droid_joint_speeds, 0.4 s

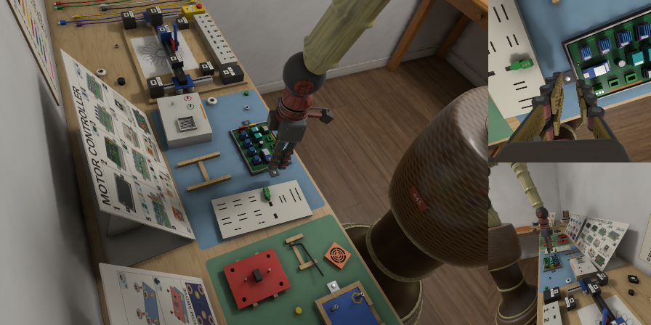R joints 23 31 30 101 0 18 -12, 497 -198 65, 1 0 -100, -19 -98 0, 20. Torso joints 378. Base. Camera 788 252 755, -24 -54 -81, -96 28 10

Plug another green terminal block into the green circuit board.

[-0.09, 0.02, 0.00, -0.05, 0.00, 0.05, -1.38, 0.85, 0.000, 0.000, 0.000, 0.000]
